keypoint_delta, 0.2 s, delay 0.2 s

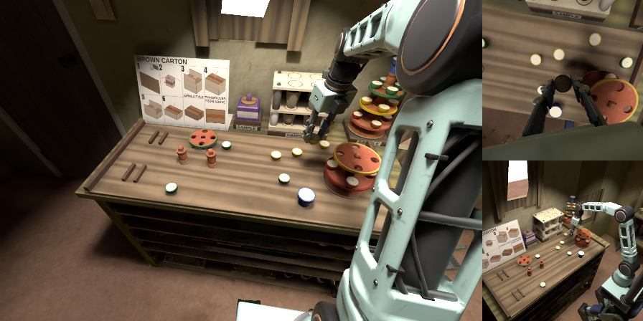R 240 427 544, -3 99 14, 97 -1 26, 38. Base. Head 8 45. Camera 606, 0 71 71, 100 0 0

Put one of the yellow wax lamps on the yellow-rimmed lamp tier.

R565481462510500499489501495 E500500
